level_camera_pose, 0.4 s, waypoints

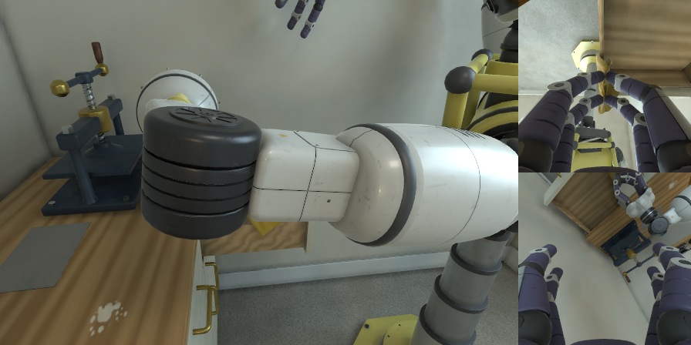R 87 -10 1030, -56 82 -9, -41 -37 -84, 202, tips 29 -117 235, 29 116 235, -29 116 235, -29 -116 235. L -17 460 763, 51 86 6, -12 0 99, 1, tips 29 14 235, 29 -12 236, -29 -14 233, -29 13 233. Camera 1350, -1 46 89, 100 1 0
R522497508444582491459463416202t500500500i500500500m500500500r500500500 L496615441551586506488500599001t500500500i500500500m500500500r500500500

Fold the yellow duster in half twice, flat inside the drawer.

L496615441551586506488500599000t500491497i500514494m500504499r500495498
